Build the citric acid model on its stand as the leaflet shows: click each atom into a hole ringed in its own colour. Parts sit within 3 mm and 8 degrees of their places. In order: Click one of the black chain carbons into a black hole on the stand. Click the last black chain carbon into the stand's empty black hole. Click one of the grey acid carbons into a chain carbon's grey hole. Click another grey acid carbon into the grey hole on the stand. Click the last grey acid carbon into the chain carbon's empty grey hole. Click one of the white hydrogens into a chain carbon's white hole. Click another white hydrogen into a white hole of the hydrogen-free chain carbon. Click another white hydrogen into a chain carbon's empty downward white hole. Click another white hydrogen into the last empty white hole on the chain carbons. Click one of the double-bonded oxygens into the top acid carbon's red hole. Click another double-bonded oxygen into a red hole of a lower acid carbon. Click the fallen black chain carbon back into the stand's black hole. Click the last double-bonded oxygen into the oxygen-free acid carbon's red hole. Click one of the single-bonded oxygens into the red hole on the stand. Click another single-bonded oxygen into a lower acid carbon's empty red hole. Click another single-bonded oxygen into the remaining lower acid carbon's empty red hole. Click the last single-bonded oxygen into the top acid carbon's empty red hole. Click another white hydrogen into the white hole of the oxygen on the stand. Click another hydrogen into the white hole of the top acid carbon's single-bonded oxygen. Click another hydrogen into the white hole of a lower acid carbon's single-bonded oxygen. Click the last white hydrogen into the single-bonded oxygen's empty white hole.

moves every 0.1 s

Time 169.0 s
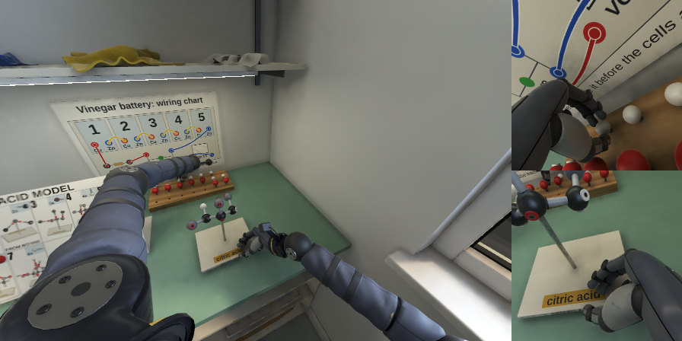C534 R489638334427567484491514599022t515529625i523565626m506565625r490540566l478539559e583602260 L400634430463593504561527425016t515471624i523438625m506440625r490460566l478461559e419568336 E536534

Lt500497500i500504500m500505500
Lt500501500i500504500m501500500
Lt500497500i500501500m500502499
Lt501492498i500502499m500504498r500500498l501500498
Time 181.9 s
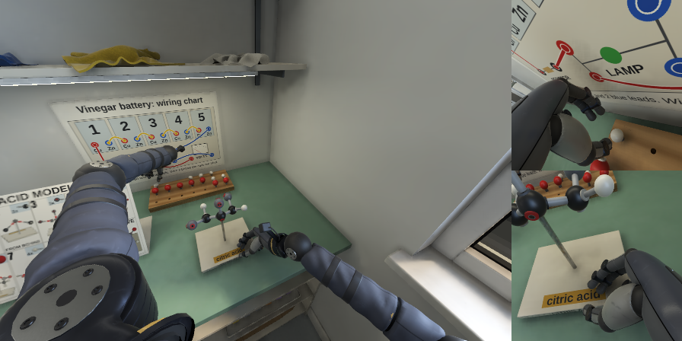C534 R489638334427567484491514599022t515529625i523565626m506565625r490540566l478539559e583602260 L376623419474596505590526465033t515477624i523429626m506429626r490460566l479461559e409561330 E536534

L500505502
L499514503499499500500
L498521503
L498522503
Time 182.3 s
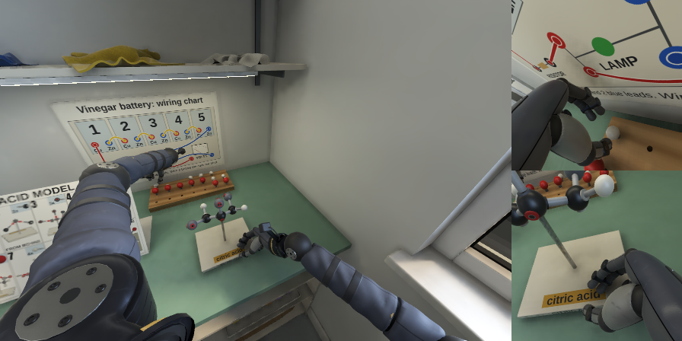C534 R489638334427567484491514599022t515529625i523565626m506565625r490540566l478539559e583602260 L375628419474597504590526465033t515477624i523429626m506429626r490460566l479461559e411563332 E536534

L498519503
L498517502
L498515502
hold
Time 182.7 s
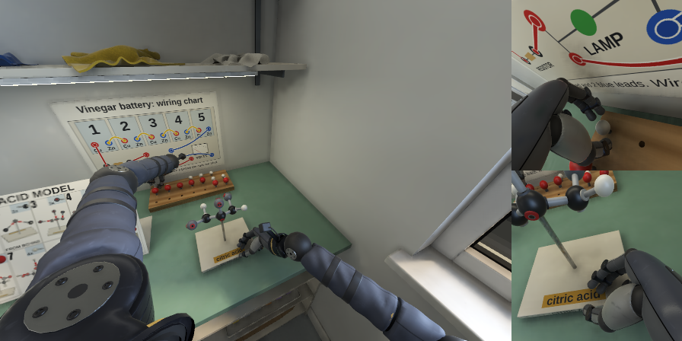C534 R489638334427567484492514599022t515529625i523565626m506565625r490540566l478539559e583602260 L374634419474597504590526465033t515477624i523429626m506429626r490460566l479461559e414566333 E536534

L500504503
Lt500498500i500503500m500502500
Lt500495500i500507500m500506500
hold
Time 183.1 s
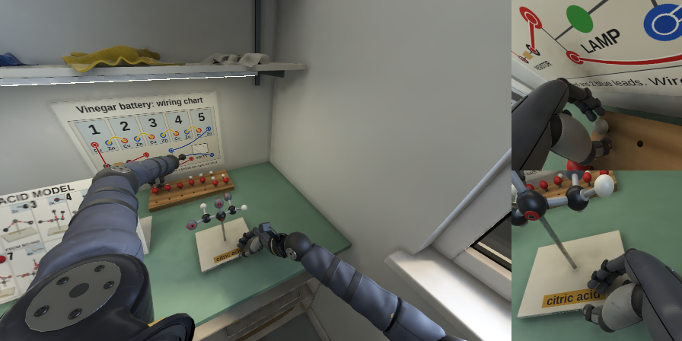C534 R489638334427567484491514599022t515529625i523565626m506565625r490540566l478539559e583602260 L374635419474597504590526465028t515476624i524432626m506432626r490460566l479461559e414567333 E536534

Lt500496500i500507499m500506499
Lt500496500i500507499m500506499
Lt500496500i500506500m500505500
Lt500496500i500504500m500504500
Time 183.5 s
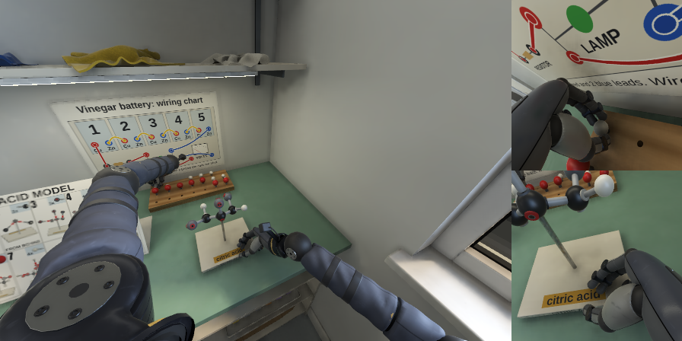C534 R489638334427567484491514599022t515529625i523565626m506565625r490540566l478539559e583602260 L374635419474597504590526465017t515471624i524440625m506438625r490460566l479461559e414567333 E536534

Lt500499500i500501500m501500500
Lt501494499i499502499m500502499r500500499l500500499
Lt501491497i499503498m500503498r500500497l501500497
hold
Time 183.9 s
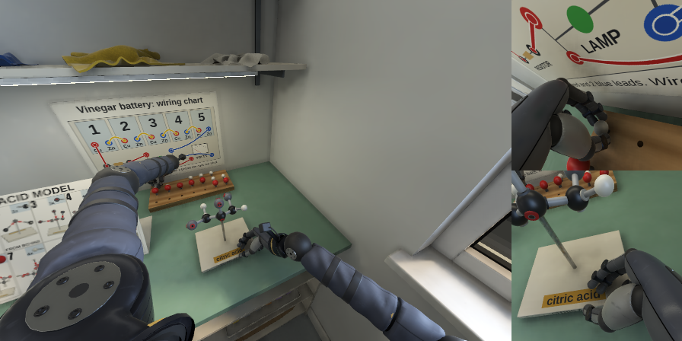C534 R489638334427567484491514599022t515529625i523565626m506565625r490540566l478539559e583602260 L374635419474597504590526465015t515470624i523440625m506439625r490460565l479461558e414567333 E536534

Lt501491497i499506498m500505498r500500497l501499497
Lt501491498r500500497l501500497
Ll500500498
Lr500500497l500500498
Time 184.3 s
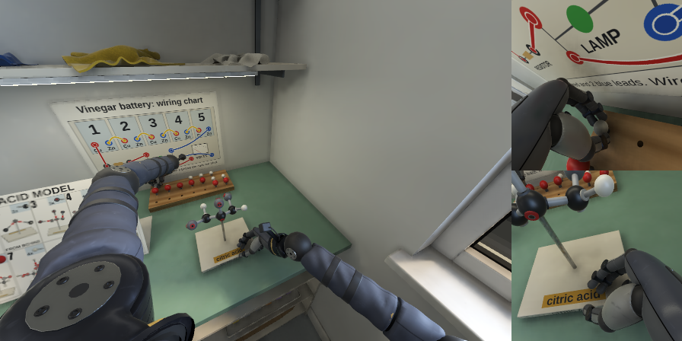C534 R489638334427567484491514599022t515529625i523565626m506565625r490540566l478539559e583602260 L374635419474597504590526465014t515470624i523441625m506440625r491460561l479461555e414567333 E536534

hold
L500497502r499499497l500499498
L500489502
L500484502
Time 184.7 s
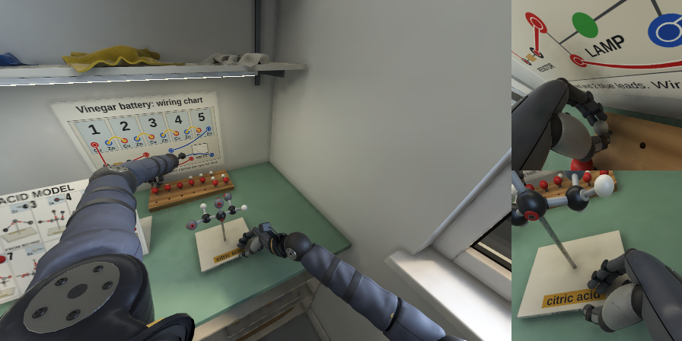C534 R489638334427567484491514599022t515529625i523565626m506565625r490540566l478539559e583602260 L374632419474596504590526465014t515470624i523441625m506440625r490459558l479460552e413565332 E536534

L500484502r500499499l500499499
Rm495518506 L500490503
hold
L500502503r500499499l500499499
